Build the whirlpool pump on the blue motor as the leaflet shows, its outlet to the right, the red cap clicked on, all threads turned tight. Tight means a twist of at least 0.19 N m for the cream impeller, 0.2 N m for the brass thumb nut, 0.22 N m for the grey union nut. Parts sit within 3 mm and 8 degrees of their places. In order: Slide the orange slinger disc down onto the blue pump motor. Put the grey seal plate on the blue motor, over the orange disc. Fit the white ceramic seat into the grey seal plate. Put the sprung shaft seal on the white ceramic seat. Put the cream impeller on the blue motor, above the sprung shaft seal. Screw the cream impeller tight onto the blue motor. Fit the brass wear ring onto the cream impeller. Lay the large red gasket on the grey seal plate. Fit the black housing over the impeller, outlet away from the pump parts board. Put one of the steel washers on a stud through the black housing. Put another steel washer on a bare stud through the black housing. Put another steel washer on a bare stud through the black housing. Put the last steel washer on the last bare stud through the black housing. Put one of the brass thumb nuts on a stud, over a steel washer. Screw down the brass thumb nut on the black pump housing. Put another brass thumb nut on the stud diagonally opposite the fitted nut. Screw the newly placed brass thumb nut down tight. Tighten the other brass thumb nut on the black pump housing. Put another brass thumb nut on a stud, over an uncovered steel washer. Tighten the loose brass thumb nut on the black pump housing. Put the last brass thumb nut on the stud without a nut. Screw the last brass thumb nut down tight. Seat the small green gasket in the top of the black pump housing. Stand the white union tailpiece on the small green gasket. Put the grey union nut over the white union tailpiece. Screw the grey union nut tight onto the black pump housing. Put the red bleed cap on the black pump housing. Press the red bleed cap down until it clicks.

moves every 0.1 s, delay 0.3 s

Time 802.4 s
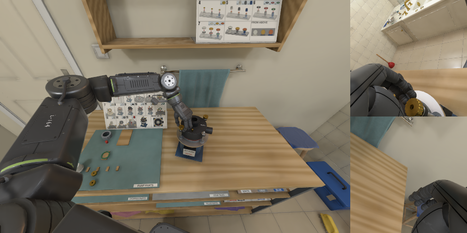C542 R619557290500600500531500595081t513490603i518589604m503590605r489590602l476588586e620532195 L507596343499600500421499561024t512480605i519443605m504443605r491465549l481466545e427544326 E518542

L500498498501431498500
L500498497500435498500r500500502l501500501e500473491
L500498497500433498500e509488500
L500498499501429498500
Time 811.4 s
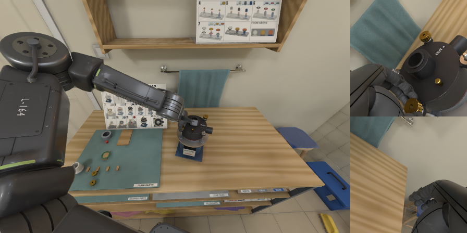C542 R619557290500600500531500595081t513490603i518589604m503590605r489590602l476588586e620532195 L507596343499600499456498410016t514475604i520447605m505446605r492466548l482466544e427522319 E518542

L499500501500568497500t500479492i499510496m501512495
L499500501499571498500t500480492m501511495
L499500500498574498500t500481493i499509497m500511496r500499500
L499500499498577498500t499480493i498510497e538527521
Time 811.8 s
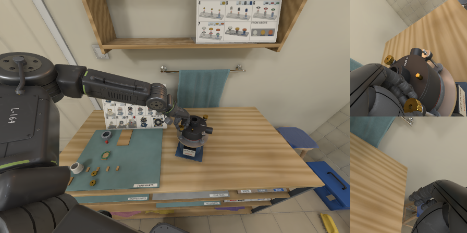C542 R619557290500600500531500595081t513490603i518589604m503590605r489590602l476588586e620532195 L507596343497600500407497463016t514474604i520447605m504446605r492464547l482465543e416531318 E518542

L499500499498576498500t500478491i498511496m500512495e550513521
L500499498498560497500i498512496
L500499498498537498500
Lt500477490m499513494
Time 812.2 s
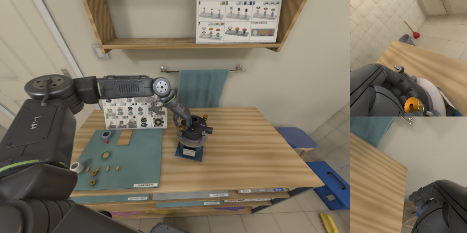C542 R619557290500600500531500595081t513490603i518589604m503590605r489590602l476588586e620532195 L507596344497600501407497537016t514474604i520446605m505446605r492464547l482465543e420544323 E518542

hold
Lt500478491i498510497m499512495
Lt499483494i498507498m500509497
Lt499485495i498506498m500508497
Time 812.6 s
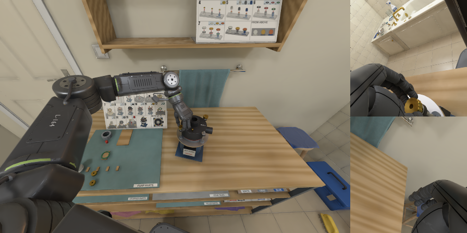C542 R619557290500600500531500595081t513490603i518589604m503590605r489590602l476588586e620532195 L507596343500600500437500578016t514475604i521447604m506446605r492464547l482465543e431545327 E518542

Lt500493498i499503499m500503499
Lt501500500i501500500m499500500
Lt500501500i501499500m500499500
Lt500501500i501498500m500498500
Li500498500m500498500
Lm500498500
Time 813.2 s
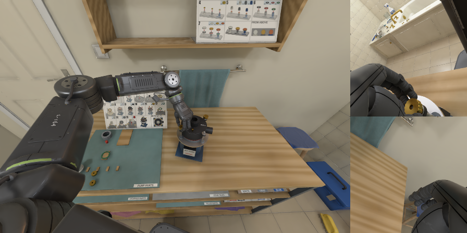C542 R619557290500600500531500595081t513490603i518589604m503590605r489590602l476588586e620532195 L507596343500600500438500579019t514477604i520446605m505445605r492464547l482465543e431545327 E518542

L499500499500490500500m500499500
L499500499500476500500e482495494
L498500500500457500500t500500499
L498500500500441500500e461483483
L498499499501431500500
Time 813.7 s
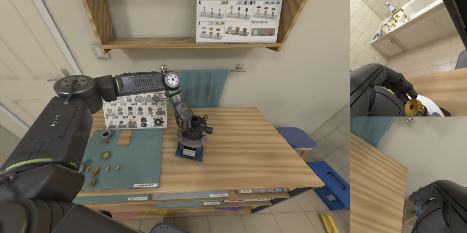C542 R619557290500600500531500595081t513490603i518589604m503590605r489590602l476588586e620532195 L507596343500600500435500576022t514478604i521444605m505443605r492464547l482465543e431545327 E518542

L498499499501426499500i500501500
L499498498501427498500e483453479
L500498498500432497500e495457484
L500498497500435497500i499502499e502477493
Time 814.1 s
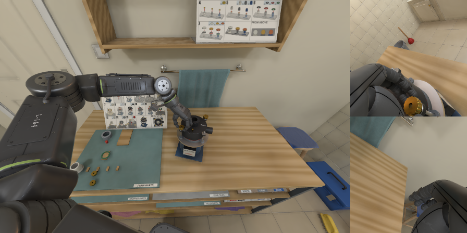C542 R619557290500600500531500595081t513490603i518589604m503590605r489590602l476588586e620532195 L507596344497600500404497526023t514478603i521444605m505443605r492464547l482465543e421541323 E518542

L500498498501433498500
L500497500502428498500
L500497501503424498500i500502499e538490513
L500497501503422498500m500502499e554481513
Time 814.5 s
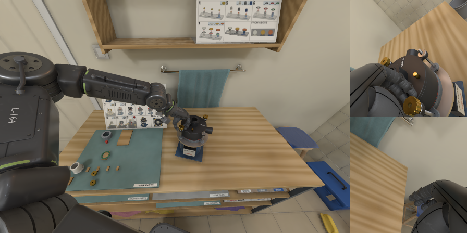C542 R619557290500600500531500595081t513490603i518589604m503590605r489590602l476588586e620532195 L506597343497600499411497455023t514478603i521444605m505443605r492464547l482465543e417529318 E518542

L500498500503422499500e572465506
L500498500503431500500i499503500e577457497
L499497500503452501500t499502501i499498501m500499501r500502504l500502503
L498497500502473501500t500495500i499500501m500502500r500503507l500502507
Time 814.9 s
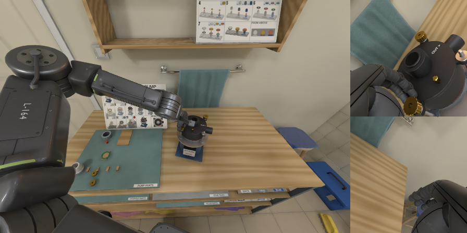C542 R619557290500600500531500595081t513490603i518589604m503590605r489590602l476588586e620532195 L507597343500600498468498405022t514478603i521444604m505443605r492464547l482465543e426526320 E518542

Lt499501501i499497501m500499501r500502505l501502505
Lm500499500l500501503
Li500498500r500500502l500500501
Ll500500502
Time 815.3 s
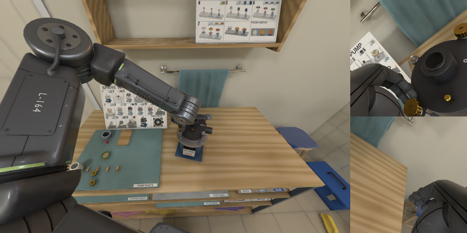C542 R619557290500600500531500595081t513490603i518589604m503590605r489590602l476588586e620532195 L507596343500600500519500402021t513477604i520444605m505443605r492466552l482467547e443516320 E518542

Lt500496500i500504500m500505500r500500502
Lm500505500
Lt500495500i500504500r500500501
Lt501490498i500504499m500504498
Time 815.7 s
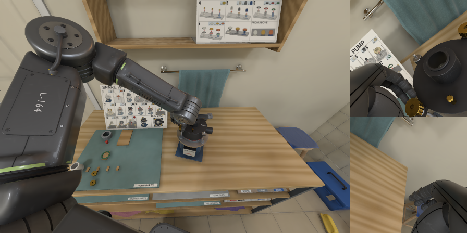C542 R619557290500600500531500595081t513490603i518589604m503590605r489590602l476588586e620532195 L507596343500600500520500402025t513479604i520442605m505442605r492466554l482467549e445515320 E518542

Lt502476491i499511496m499511495r500500498l500500498
Lt504465482i498517493m499516491l501500498
L499500499500504500500t504467484i497516494m499515493
L499499500500515500500i497516494m500515493r500500498l501500498
L498499501500529500500t504470485r500500498e475501497
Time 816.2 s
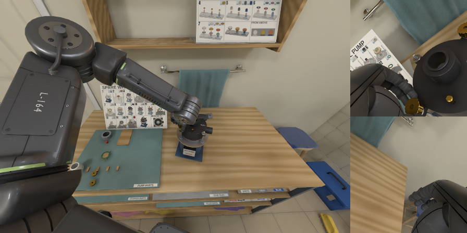C542 R619557290500600500531500595081t513490603i518589604m503590605r489590602l476588586e620532195 L507596343500600500520500402018t513476604i520445605m505446605r492466555l482467550e445515320 E518542

L498499500500545500500t504472487i498515495m501513494r500500498l500500498e456513499
L499500500500557500500t503475490i498512496m501511496r500500498l500500498e442526500
L499500500500564499500t502478492i498510497m500509497r500500498
L499500500500567499500t501481493i498509497m500508497r500500498l500500498e441535495
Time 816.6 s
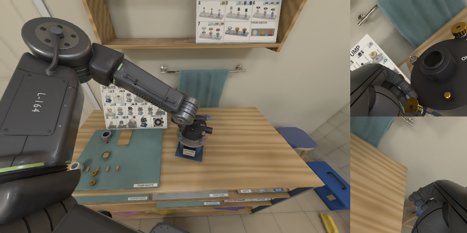C542 R619557290500600500531500595081t513490603i518589604m503590605r489590602l476588586e620532195 L507596343500600500509500400015t513474604i520446605m504447604r492466552l483467547e442516320 E518542

L499500499500567499500t501484495i498508498m500507498r500500498e452532494
L499500499501567499500t500486496i498507498m500506498l500499498
L499499500501566498500i498508498r500499498e476534500
L499500500500566498500t501485495m500508497
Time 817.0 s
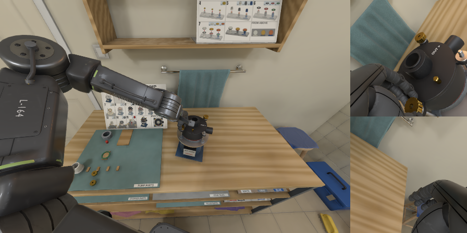C542 R619557290500600500531500595081t513490603i518589604m503590605r489590602l476588586e621532195 L507596343499600499449498414016t513475604i521446605m505447605r492466550l482467545e426523319 E518542

L499500500500566498500t501483494i498509497l500499499
L499500499499567498500t501482494i498510497r499499499
L499500499499568498500t500481493i498511496m501509496
L499500499498569498500t500479492i498513496m500510496r499499500e534524519
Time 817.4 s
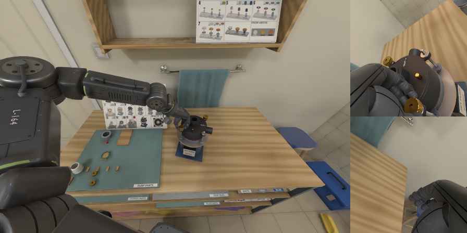C542 R619557290500600500531500595081t513490603i518589604m503590605r489590602l476588586e620532195 L507596343497600500406498467017t513475604i520445605m504446605r492466548l482466543e416533318 E518542

L499500498498569498500r500499500
L499499498498563498500t500478491m500511495e546507517
L500499498498545499500i498514495
Lt500479492
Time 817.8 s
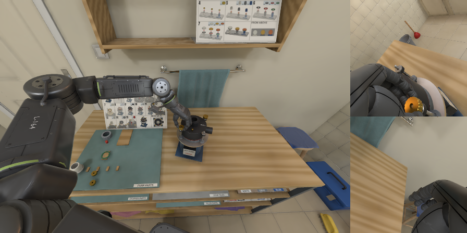C542 R619557290500600500531500595081t513490603i518589604m503590605r489590602l476588586e620532195 L507596344498600501407498536016t514474604i520445605m505446605r491465547l482465543e420543323 E518542

L499499498499511500500t500480492i498513496m500510496
Lt499486496i499509498m500507498
Li499508498
Lt500487496m501506498
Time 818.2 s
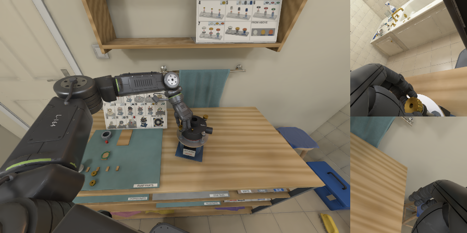C542 R619557290500600500531500595081t513490603i518589604m503590605r489590602l476588586e620532195 L507596343500600500439500579016t513474604i520445605m505446605r492464547l482465543e431545327 E518542

Lt500491497i499505498m501504498
Lt500497500i500501500m500501500
Lt501500500i500499500m499499500
Lt500501500i500498500m499499500
